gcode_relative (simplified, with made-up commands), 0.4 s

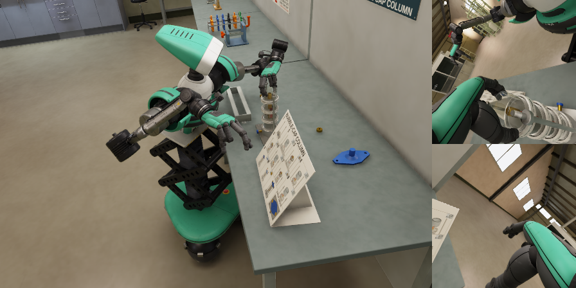R 552 -406 1143, 47 -25 -85, 86 -8 50, 96, tips 15 -10 123, 24 103 125, 6 103 125, -10 40 66, -22 39 59. L 393 154 1037, 25 -23 -94, 17 97 -19, 64, tips 15 -6 125, 24 -85 125, 6 -85 125, -10 -43 56, -22 -42 51. Base. Camera 1004 -1069 1740, -50 64 -58, 82 56 -11

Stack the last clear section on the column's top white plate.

T2 G91 G1 X0.1 Y0.0 Z-1.3 A0.0 B0.0 C0.0 S61.1
T2 M100 (thumb) -1.7 22.2 1.3
T2 M100 (index) 0.8 -10.2 0.6
T2 M100 (middle) 0.1 -13.3 2.0
